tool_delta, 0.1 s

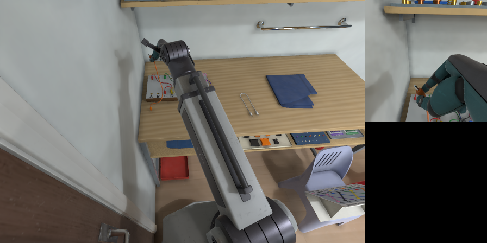R -126 422 654, -58 76 29, 23 -19 95, 0, tips 15 40 123, 16 62 122, 6 34 76, -8 30 70, -17 31 63. Base. Head -5 53. Camera 1606, 0 80 60, 100 0 0

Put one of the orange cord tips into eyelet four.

R450511489503492499500t501508497i501495499m500500501r500500498l501501500 B500500500
